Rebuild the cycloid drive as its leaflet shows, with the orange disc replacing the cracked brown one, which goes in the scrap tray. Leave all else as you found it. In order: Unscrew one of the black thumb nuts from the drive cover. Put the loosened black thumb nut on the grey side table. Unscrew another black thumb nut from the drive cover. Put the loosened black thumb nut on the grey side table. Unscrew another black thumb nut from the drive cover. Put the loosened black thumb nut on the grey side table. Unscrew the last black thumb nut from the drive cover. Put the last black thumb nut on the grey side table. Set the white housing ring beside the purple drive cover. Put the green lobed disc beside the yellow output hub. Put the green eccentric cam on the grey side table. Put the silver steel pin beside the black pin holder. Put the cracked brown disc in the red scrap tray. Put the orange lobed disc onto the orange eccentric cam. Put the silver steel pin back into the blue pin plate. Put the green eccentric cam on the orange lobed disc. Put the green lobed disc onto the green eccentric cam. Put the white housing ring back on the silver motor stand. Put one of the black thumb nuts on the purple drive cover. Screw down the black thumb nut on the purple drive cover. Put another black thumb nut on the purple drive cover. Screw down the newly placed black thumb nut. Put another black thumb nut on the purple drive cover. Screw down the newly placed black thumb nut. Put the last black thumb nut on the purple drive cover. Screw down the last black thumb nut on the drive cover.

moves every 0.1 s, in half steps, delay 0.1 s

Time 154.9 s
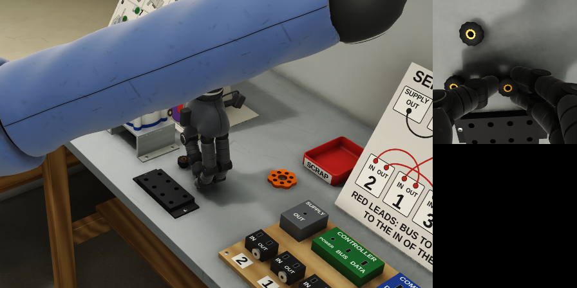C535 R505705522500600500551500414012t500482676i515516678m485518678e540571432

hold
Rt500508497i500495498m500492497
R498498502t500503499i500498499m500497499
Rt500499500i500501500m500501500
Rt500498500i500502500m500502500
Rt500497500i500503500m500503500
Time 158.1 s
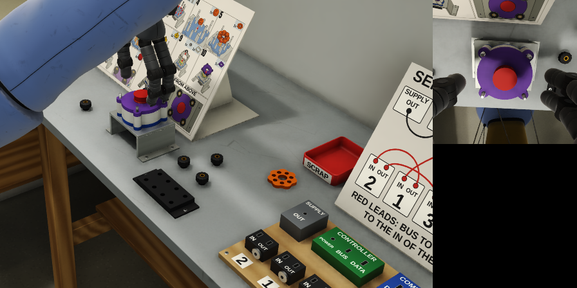C535 R472677558500600499562499422095t500440677i515558678m485558679e521551468

hold
hold
R498520500e505512505
R500542500e510524513
R500544500e512528516
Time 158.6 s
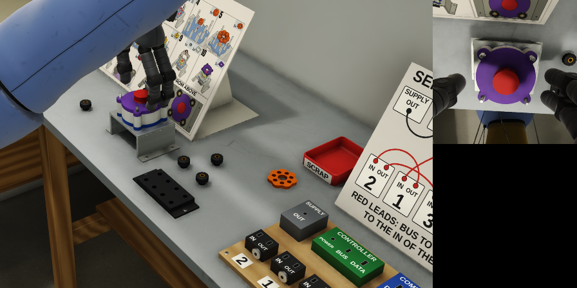C535 R472681558500600500562500422095t500440677i515558678m485558679e521552469

R498536502e512524514
R496526500
R494516499
R496508500
hold
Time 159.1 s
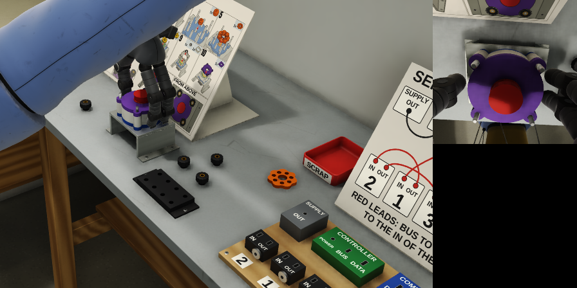C535 R472689558500600500562500422095t500440677i515558678m485558679e523557473

hold
Rt500505500i500496500m500497500
Rt500506500i500495500m500496500
Ri500495500
Rt500504500i500495500m500496500
Rt500504500i500495500m500496500
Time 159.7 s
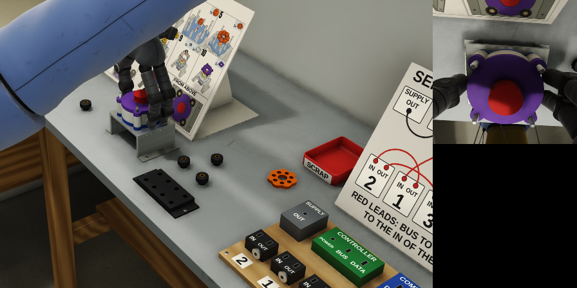C535 R472690558500600500562500422087t500445677i515554678m485555678e523557473

Rt500504500i500495500m500496500
Rt500505500i500495500m500495500
Rt500499500i500495500m500495500
Rt500499500i500501500m500495500
Rt500505500i500497500m500498500
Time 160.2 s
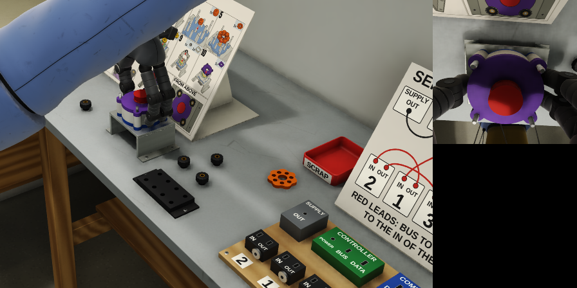C535 R472690558500600500562500422078t500448677i515548678m485549679e523557473

Rt500514499i500492499m500493499
Rt500521497i500485498m500487498
Rt500521496i500484498m500485498
Rt500522496i500482498m500483498
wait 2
R498494500
R498490500
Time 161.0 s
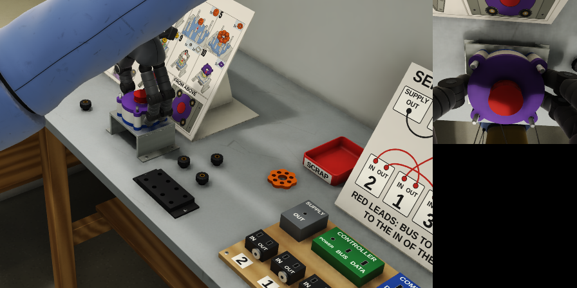C535 R472690558500600500562500422074t500451676i515548678m485548678e523557473

R496486500
R496482500
R498474500
R498466500
R496460500
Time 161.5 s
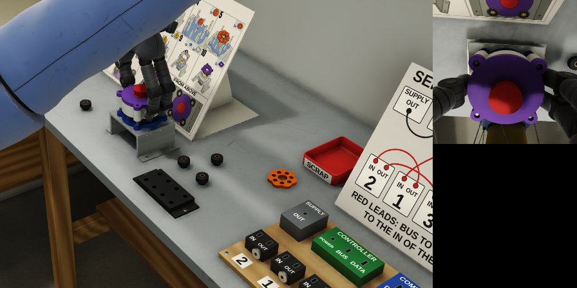C535 R473685558500600500562500422074t500451676i515548678m485548678e523555471

R496458500
R498464500
R498472500e493486489
hold
R498492502
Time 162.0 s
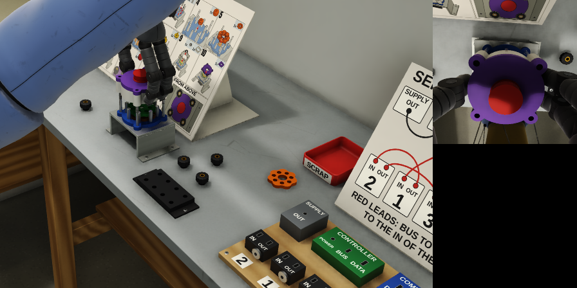C535 R472677558500600500562500422074t500451676i515548678m485548678e521551468

hold
hold
R494492501
R489486507
R482486516
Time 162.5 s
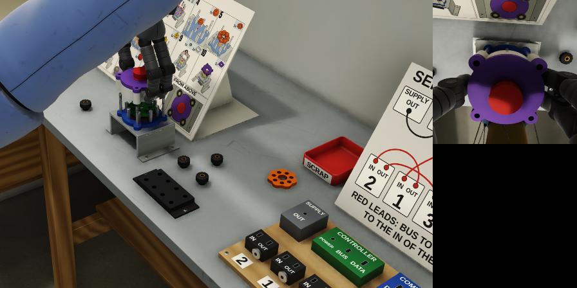C535 R472676558500600500562500422074t500451676i515548678m485548678e520550468

R475490523
R464494534
R452498545
R438506561e467504573
R427510574e457508587
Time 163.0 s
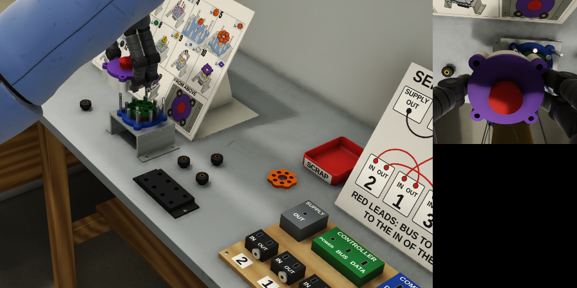C535 R463675567500600500562500422074t500451676i515548678m485548678e516549477

R420516579e454516593
R420524579e452522593
R422528577e451526591
R422532575e449532588
R422540575e447538586
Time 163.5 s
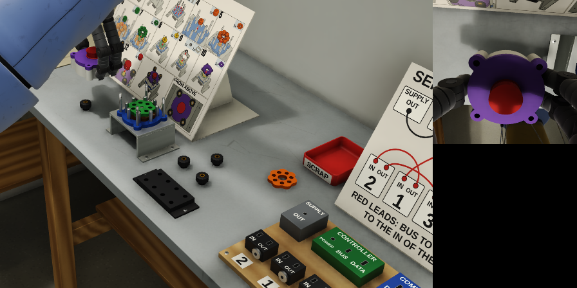C535 R442682589500600499562499422074t500451676i515548678m485548678e501553503

R425546573e445542584
R433552566e450546577
R443556558e458548567
R459554539e472546551
R475548523e486538535
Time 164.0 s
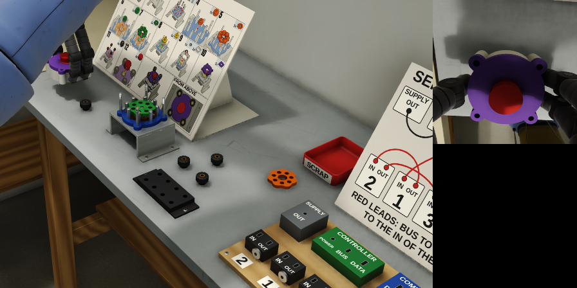C535 R424696607500600499562499422074t500451676i515548678m485548678e486564525

R489538511e498530520
R496528503e503524512
R498520500e505518507
R498512500
hold
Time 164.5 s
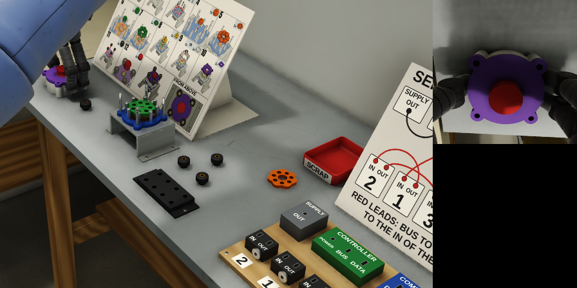C535 R422705609500600500562500422074t500451676i515548678m485548678e483571531

hold
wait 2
R498500500t500516498i500487499m500487499
Rt500505500i500495500m500496500
Rt500499500i500501500m500501500
Rt500498500i500502500m500502500
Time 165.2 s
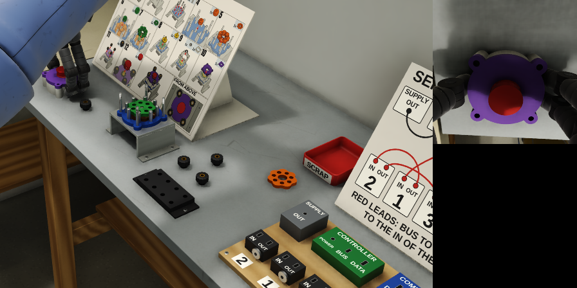C535 R422706609500600500562500422076t500450677i515548678m485549679e483571531

Rt500497500i500503500m500503500
Rt500496500i500504500m500504500
Rt500491500i500509500m500509500
Ri500507500m500507500
Rt500495500
hold
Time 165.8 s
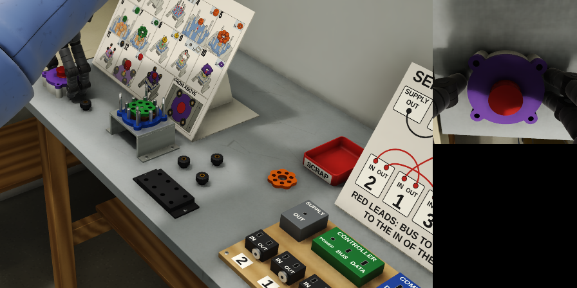C535 R422706609500600500562500422095t500440677i515557678m485558679e483571531

R498496498
R498490498
R498480500
R498468500
R498458500
R498442500
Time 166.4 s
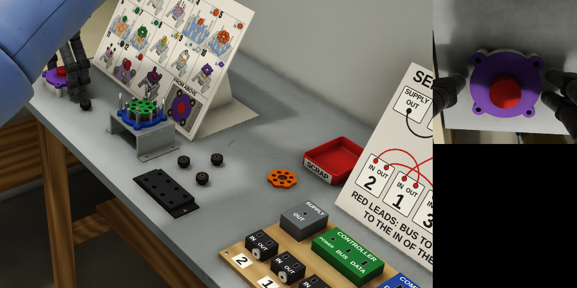C535 R422702609500600500562500422096t500440677i515558678m485558679e483569530

R503428494500506500500t500505500i500496500m500497500
R526422471500532500500t500513500i500488500m500489500
R551428444500558502500e558474437
R569444426500568502500t500510500i500488500m500489500e576484423
R577460417498570500500t500504500i500495500m500495500e583494417
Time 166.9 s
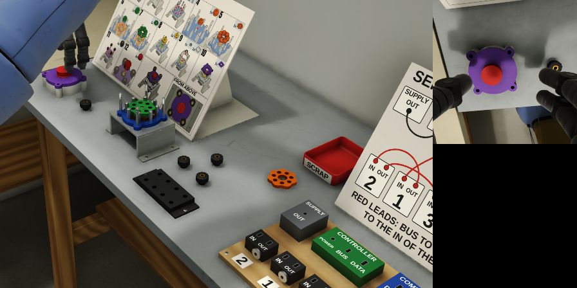C535 R428684603500600501543501410077t500450677i515549678m485550679e490560519

R579470413498572500500t500504500i500495500m500495500e585502416
R581476411498572502500t500502500i500498500m500498500e581506411
R581480411498572502500t500509499i500493499m500493499e576506406
R581484411496572500500t500503499i500497499m500497499e552480402
R581488411496572500500t500499500i500501500e545476399
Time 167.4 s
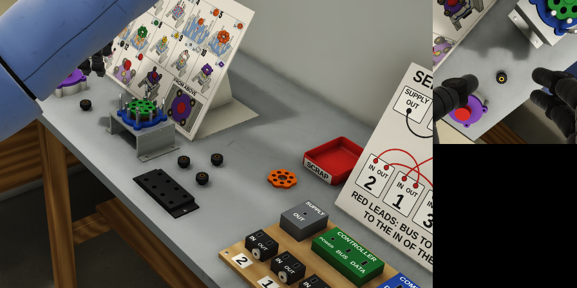C535 R450676580499600501477501403062t500457677i515541678m485543678e513559494

R577492415498570500500t500497500m500501500e552498402
R567500426498570500500e553518416
R556508440498570500500e542524435
R535518462496558500500e531526463
R516520482498544500500e520524486
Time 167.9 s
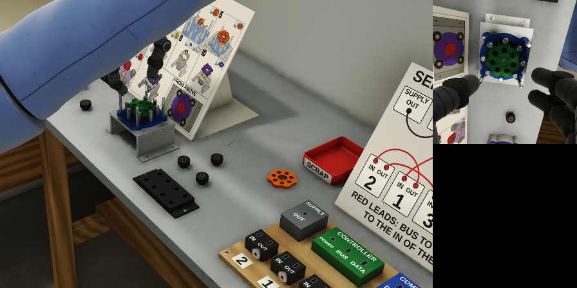C535 R470675559500600501421500439062t500457676i515542678m485541678e526559469

R503514492498524500500
R498504498
hold
hold
R498518500
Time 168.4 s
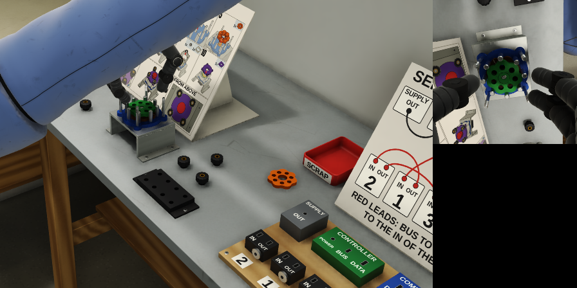C535 R473679556499600500410499456062t500457676i515542678m485541678e528561467

R498538500
R498542500
R498534500
R496524500
R496514500
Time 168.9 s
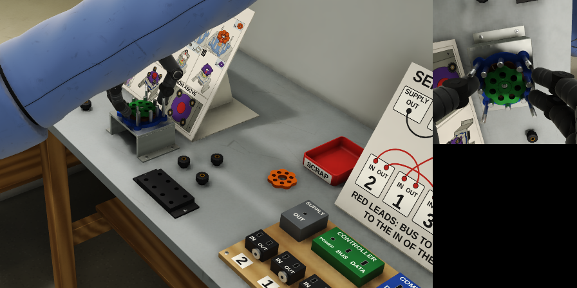C535 R473687556499600500410499456062t500457676i515542678m485541678e530567470

R498506500
hold
hold
Rt500504500i500496500m500496500
Ri500495500m500495500
Rt500505500i500495500
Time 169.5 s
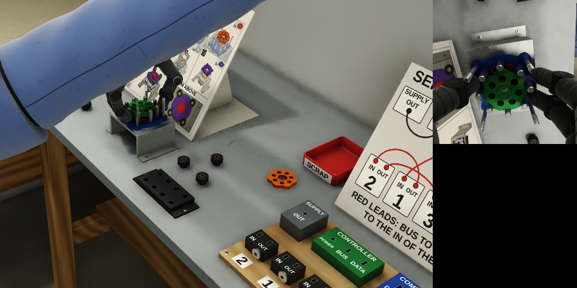C535 R473689556499600500410500456061t500458676i515541678m485541678e531568470

Rt500504500i500495500m500495500
Rt500504500i500495500m500501500
Rt500499500i500495500m500501500
Ri500495500
Ri500495500
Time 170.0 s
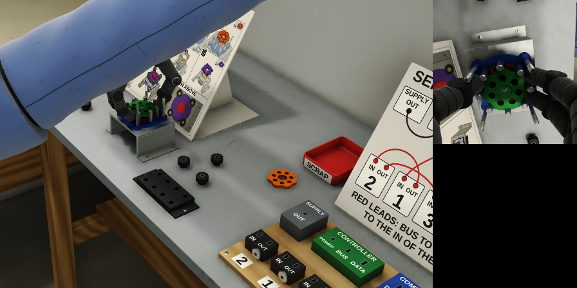C535 R473689556499600500410500456051t500462676i515533678m485539678e531568470

Ri500495500
Ri500495500
Ri500499500
Rt500503500i500498500m500498500
Rt500505499i500497498m500496499
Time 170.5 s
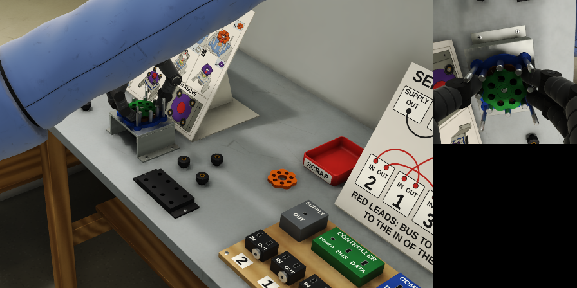C535 R473689556499600500410499456051t500460676i515528678m485539678e531568470

hold
Rt500505499i500495498m500496499
R496498500i500496500
hold
Rm500497500
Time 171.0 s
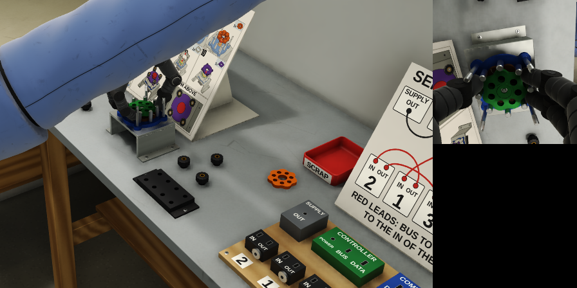C535 R473689556499600500410500456048t500462676i515528678m485537678e531568470

Ri500496499
hold
hold
hold
R498494502
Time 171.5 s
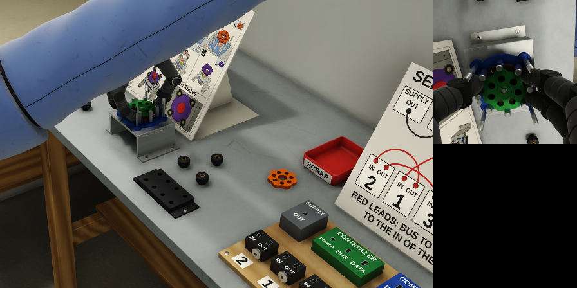C535 R473689556499600500410500456048t500462676i515528678m485537678e531568471

R498490502
R496486500e497490496
R496484500
R498478500
R498472500
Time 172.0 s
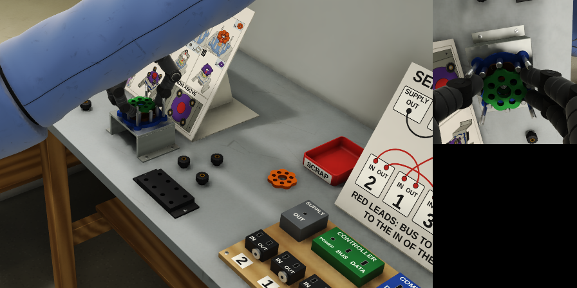C535 R473687556499600500410500456048t500462676i515528678m485537678e530566470

R498464500
R496460500
R496466502
R496478500
R498488500
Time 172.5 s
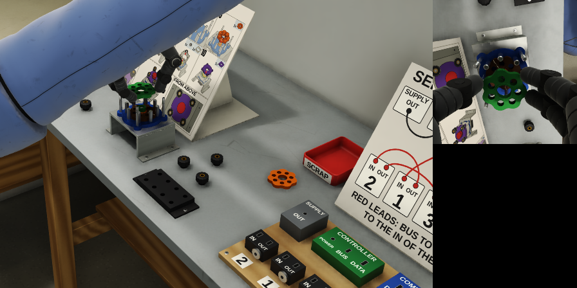C535 R473678556499600500410500456048t500462676i515528678m485537678e529562467

hold
hold
hold
R494492503
R489486507
R482484516
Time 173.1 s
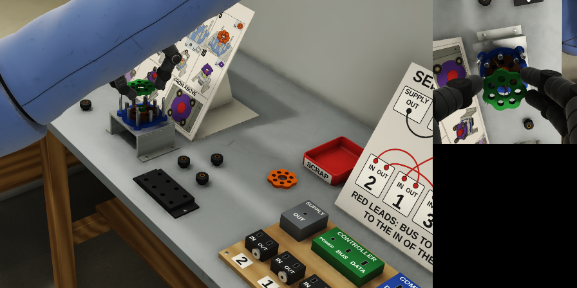C535 R473676556499600500410500456048t500462676i515528678m485537678e528561467

R475486525e485490524
R463490536e477490540
R450494548
R434498562
R424500575
